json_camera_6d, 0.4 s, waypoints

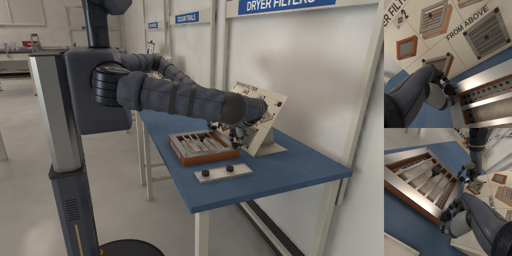R 195 72 1128, 0 93 36, -41 -33 85, 23, tips 15 20 124, 15 73 126, 7 43 74, -10 40 66, -22 39 60. L 118 -6 1332, 0 94 35, -88 17 -44, 22, tips 15 -21 124, 15 -73 125, 6 -43 74, -10 -40 66, -21 -39 59. Base. Camera 1388, 0 -93 -36
{"right": {"position": [0.195, 0.072, 1.128], "rotation": [-0.913, 0.141, -0.382, -0.407, -0.327, 0.853], "gripper": 0.023, "thumb": [0.015, 0.020, 0.124], "index": [0.015, 0.073, 0.126], "middle": [0.007, 0.043, 0.074], "ring": [-0.010, 0.040, 0.066], "little": [-0.022, 0.039, 0.060]}, "left": {"position": [0.118, -0.006, 1.332], "rotation": [0.472, 0.309, -0.825, -0.882, 0.165, -0.442], "gripper": 0.022, "thumb": [0.015, -0.021, 0.124], "index": [0.015, -0.073, 0.125], "middle": [0.006, -0.043, 0.074], "ring": [-0.010, -0.040, 0.066], "little": [-0.021, -0.039, 0.059]}, "base": [0.000, 0.000, 0.000]}

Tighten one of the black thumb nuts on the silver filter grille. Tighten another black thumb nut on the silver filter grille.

{"right": {"position": [0.194, 0.071, 1.131], "rotation": [-0.337, 0.338, -0.879, -0.942, -0.121, 0.314], "gripper": 0.023, "thumb": [0.015, 0.020, 0.124], "index": [0.015, 0.072, 0.126], "middle": [0.007, 0.044, 0.074], "ring": [-0.010, 0.040, 0.066], "little": [-0.021, 0.039, 0.059]}, "left": {"position": [0.118, -0.006, 1.334], "rotation": [0.962, 0.102, -0.252, -0.272, 0.341, -0.900], "gripper": 0.022, "thumb": [0.015, -0.021, 0.124], "index": [0.015, -0.073, 0.125], "middle": [0.006, -0.043, 0.074], "ring": [-0.010, -0.041, 0.065], "little": [-0.021, -0.039, 0.059]}, "base": [0.000, 0.000, 0.000]}
